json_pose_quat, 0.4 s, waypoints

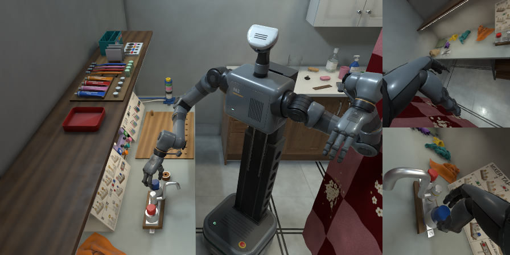R 561 -194 125, 2 1 -100, 100 4 2, 49, tips 17 14 124, 27 80 125, 6 79 125, -13 40 66. L 266 441 545, 0 0 -100, -100 0 0, 96, tips 17 13 122, 29 -106 123, 6 -107 125, -18 -107 121. Base. Camera 1124 593 1158, -58 -56 -60, -69 72 0
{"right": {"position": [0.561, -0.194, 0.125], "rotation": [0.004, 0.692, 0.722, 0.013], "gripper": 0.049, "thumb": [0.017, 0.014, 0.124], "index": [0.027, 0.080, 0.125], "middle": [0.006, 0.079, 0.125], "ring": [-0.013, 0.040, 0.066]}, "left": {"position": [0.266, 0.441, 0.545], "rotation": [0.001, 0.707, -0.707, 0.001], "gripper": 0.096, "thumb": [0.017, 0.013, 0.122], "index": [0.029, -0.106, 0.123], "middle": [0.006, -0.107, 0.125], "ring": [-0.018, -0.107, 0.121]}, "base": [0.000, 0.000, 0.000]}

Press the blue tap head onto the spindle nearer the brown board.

{"right": {"position": [0.559, -0.177, 0.172], "rotation": [0.003, 0.640, 0.768, 0.013], "gripper": 0.038, "thumb": [0.017, 0.020, 0.123], "index": [0.026, 0.073, 0.125], "middle": [0.006, 0.074, 0.125], "ring": [-0.013, 0.040, 0.067]}}
